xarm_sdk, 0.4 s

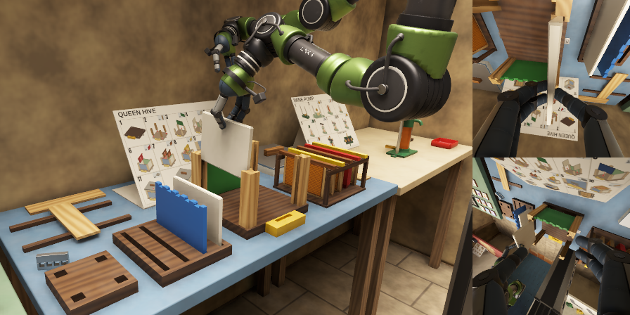R 657 -237 369, -27 50 -82, -14 -86 -48, 75, tips 0 -46 146, 12 46 147, -12 46 147. L 509 38 275, 34 -23 -91, 40 91 -8, 5, tips 0 11 145, 12 -11 146, -12 -10 146. Base. Camera 114 828 455, 40 -87 -29, -90 -43 3
right.set_servo_cartesian([656.9, -236.9, 369.4, -149.6, 17.6, 1.1])
right.set_gripper_position(505)
right.move_thumb(0.0, -46.5, 145.9)
right.move_index(11.5, 45.5, 146.9)
right.move_middle(-11.5, 45.5, 146.9)
left.set_servo_cartesian([509.1, 38.1, 274.6, -174.8, 23.8, 158.2])
left.set_gripper_position(31)
left.move_thumb(0.0, 11.2, 144.8)
left.move_index(11.5, -10.6, 146.3)
left.move_middle(-11.5, -10.3, 146.5)
base.move(0.0, 0.0, 0.0)

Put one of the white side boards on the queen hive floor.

right.set_servo_cartesian([657.5, -237.2, 369.0, -149.6, 17.6, 1.1])
right.set_gripper_position(507)
right.move_thumb(0.0, -46.7, 145.9)
right.move_index(11.5, 46.2, 146.9)
right.move_middle(-11.5, 46.2, 146.9)
left.set_servo_cartesian([517.2, 35.2, 192.1, -175.1, 20.6, 158.1])
left.set_gripper_position(0)
left.move_thumb(0.0, -2.9, 138.1)
left.move_index(11.5, 1.1, 141.6)
left.move_middle(-11.5, 2.5, 140.7)
